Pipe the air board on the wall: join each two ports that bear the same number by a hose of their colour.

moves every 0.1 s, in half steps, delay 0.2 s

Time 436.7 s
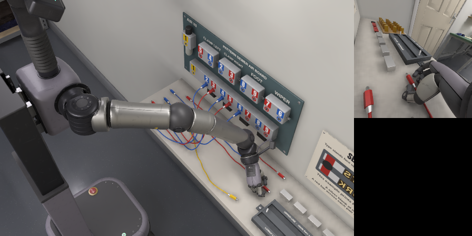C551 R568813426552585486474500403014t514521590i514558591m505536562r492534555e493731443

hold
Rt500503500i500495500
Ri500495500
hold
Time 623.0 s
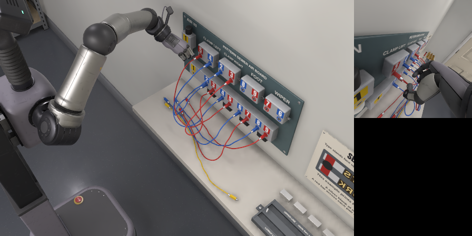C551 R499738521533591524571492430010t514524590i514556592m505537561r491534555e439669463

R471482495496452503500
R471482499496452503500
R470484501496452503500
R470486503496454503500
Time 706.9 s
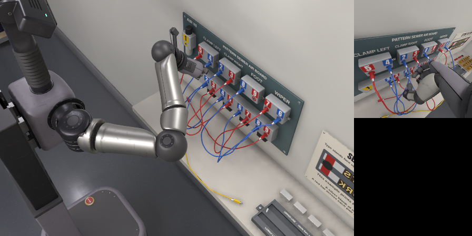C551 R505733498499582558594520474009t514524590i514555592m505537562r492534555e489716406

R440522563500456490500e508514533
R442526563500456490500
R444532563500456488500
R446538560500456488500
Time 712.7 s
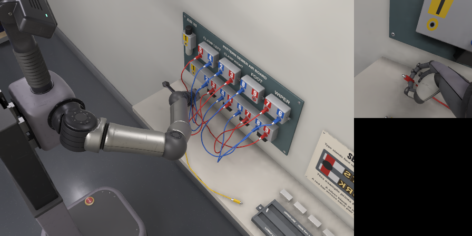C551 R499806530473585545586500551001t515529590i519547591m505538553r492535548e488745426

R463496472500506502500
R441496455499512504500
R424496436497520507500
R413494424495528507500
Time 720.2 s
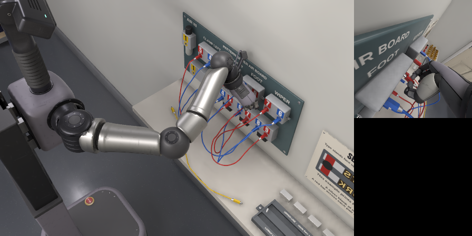C551 R552748469518594528561511422001t515529591i516547592m505538553r491537547e490722413

R504498510485500486500t505523484i505479482
Rt505523485
hold
hold
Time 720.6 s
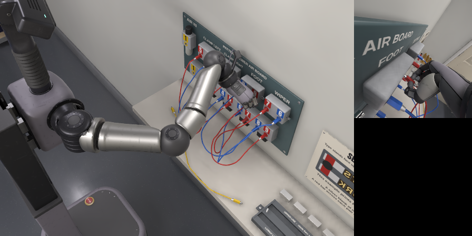C551 R552747469529594516561494421000t514529590i515547592m505538553r491537547e491721415

R506498509508498501500
R508496511517498505500e501508494
R508496513526500512500
R508496513533500516500
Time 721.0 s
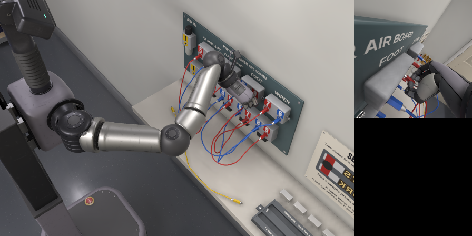C551 R552747470530594517561495421000t514530591i515547592m505538553r491537547e491721415

R508496513536500522500
R510494512539500524500
R510494512534500522500
R508496513529500517500
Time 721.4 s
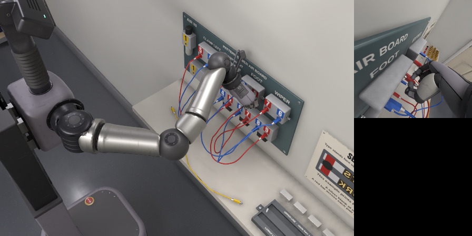C551 R552747470520592534561516422000t514530591i515547592m505538553r491537547e490722412

R506496511518500511500
R506496511
hold
hold
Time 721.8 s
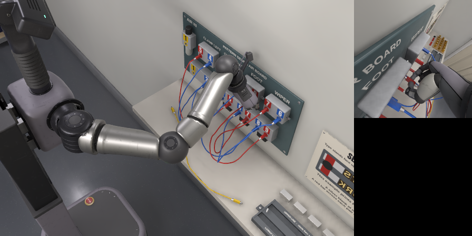C551 R552747471512587548557533425000t513530591i515547592m505538553r491537547e490723410

hold
hold
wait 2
R507494515495498493500t508525481i507477478
R505494515487498486500t509527478i508475475
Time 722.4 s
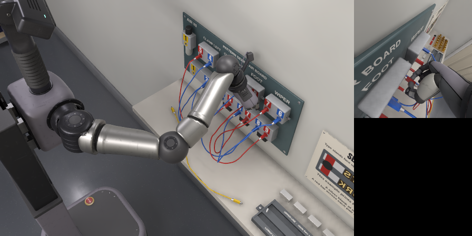C551 R552747471511587548557534425000t513530591i515547593m505538553r491537547e490723410

R505492517478498479500t509528477i508474474
R505492519473500474500t506527477
R505492519469500473500
R505494519468498471500
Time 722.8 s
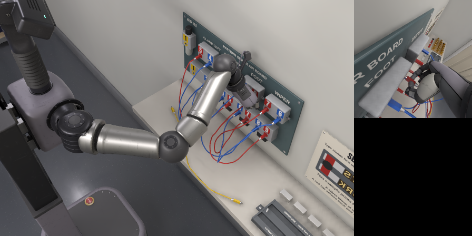C551 R552747471516589543559526424000t513531590i515548593m505538553r491537547e490722411

R503494518471498475500t508524479i508472472
R503496516476498480500
R503496518492498489500
R505494517508498501500
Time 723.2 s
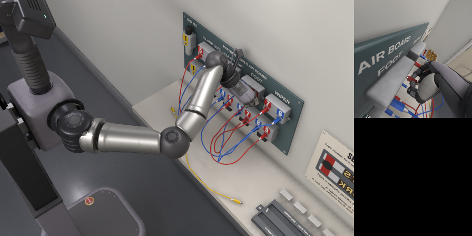C551 R553746471530592526561503421000t511533589i515550593m505538553r491537547e491722414

R507494519522498512500e502506500
R507492519532498519500e499506496
R507492519534498522500e499506494
R509490519537498524500
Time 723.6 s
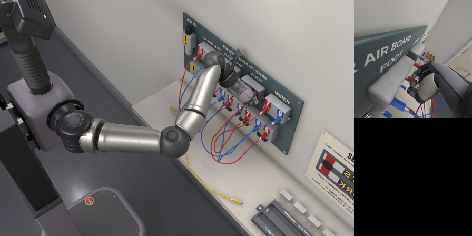C551 R553746471530591528561504421000t511534589i515550593m505538553r491537547e491722414

R509490519532498523500
R507492517527498517500
R503490516518498511500
hold
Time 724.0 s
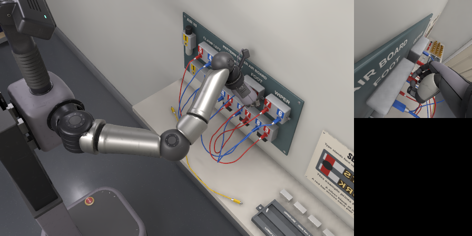C551 R553746472519588543559525423000t511534589i515551593m505538553r491537547e490723412

hold
hold
hold
hold
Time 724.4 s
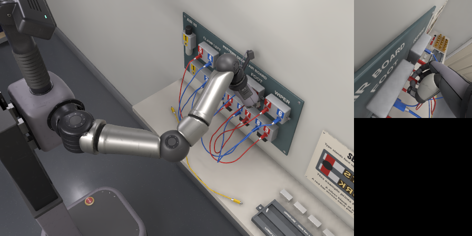C551 R553746473514586549557534425000t511534589i515551593m505538553r491537547e490723412

hold
R503494518496496490500
R505496517489498484500
R503496520480498477500
R506498521473498474500
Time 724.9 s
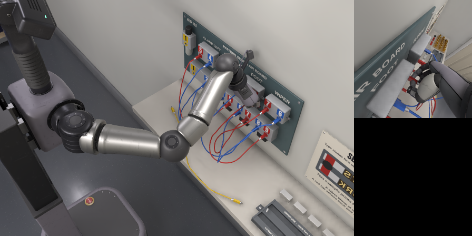C551 R553746473517587547558530424000t511534589i515551593m505538553r491537547e490723412

R506498521468496471500
R506498523468496471500
R506500523471496473500
R506500521476496478500
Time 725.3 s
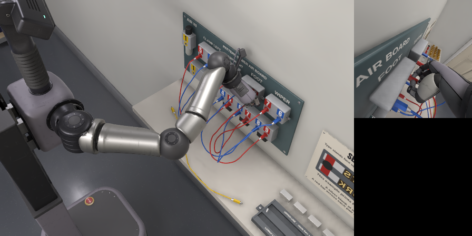C551 R553746473528590534560511421000t512535588i515552593m505538553r491537547e491722413

R506498521483496485500t507522482
hold
R507498519
hold
